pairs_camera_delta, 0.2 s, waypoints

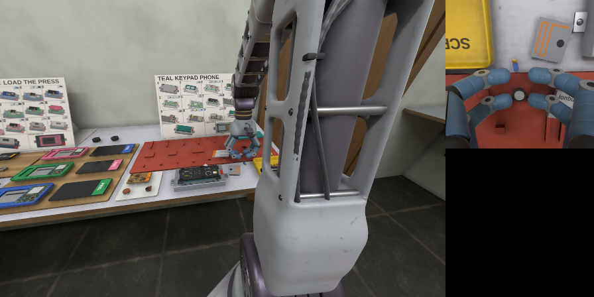R 75 31 577, 2 91 41, -99 9 -14, 19, tips 18 -18 131, 18 18 131, -18 18 131, -18 -18 131. Base. Head -41 34. Camera 368, 0 -83 -56

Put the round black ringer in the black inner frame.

position x=+0 y=+4 z=+2 thumb thumb_x=+0 thumb_y=+0 thumb_z=+0 index index_x=+0 index_y=+0 index_z=+0 middle middle_x=+0 middle_y=+0 middle_z=+0 ring ring_x=+0 ring_y=+0 ring_z=+0 | base forward=+0 left=+0 turn_left=+0.0
